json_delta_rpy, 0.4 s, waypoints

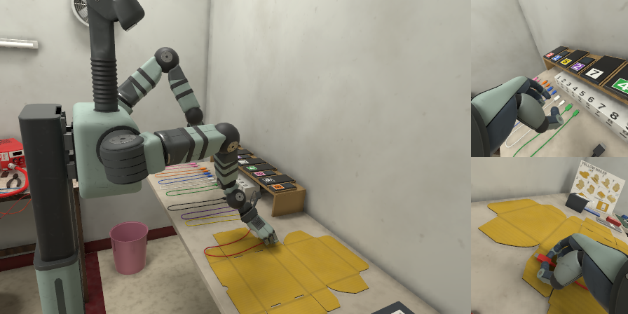R 559 -174 7, 49 3 -87, 13 -99 3, 3, tips 15 27 90, 15 47 92, 5 38 52, -9 36 47. L 507 266 193, 49 -9 -87, -18 -98 0, 11, tips 15 -23 90, 14 -56 92, 6 -37 62, -8 -34 55. Base. Camera -21 -931 647, 45 83 -33, 89 -45 8

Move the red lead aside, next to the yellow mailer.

{"right": {"position": {"x": -0.1, "y": -0.6, "z": -3.9}, "rotation": {"roll": -0.2, "pitch": -0.2, "yaw": 0.9}, "grip": 0.01, "thumb": {"thumb_x": 1.3, "thumb_y": 6.0, "thumb_z": -2.2}, "index": {"index_x": 1.1, "index_y": -5.7, "index_z": -3.6}, "middle": {"middle_x": 0.0, "middle_y": 0.1, "middle_z": 0.8}, "ring": {"ring_x": 0.0, "ring_y": 0.0, "ring_z": -0.1}}, "left": {"position": {"x": -0.1, "y": 0.2, "z": 0.0}, "thumb": {"thumb_x": -0.1, "thumb_y": -0.4, "thumb_z": 0.0}, "index": {"index_x": -0.3, "index_y": 0.1, "index_z": 0.0}, "middle": {"middle_x": 0.0, "middle_y": -0.1, "middle_z": -0.7}, "ring": {"ring_x": 0.0, "ring_y": 0.0, "ring_z": 0.1}}, "base": {"forward": 0.0, "left": -0.4, "turn_left": 0.0}}
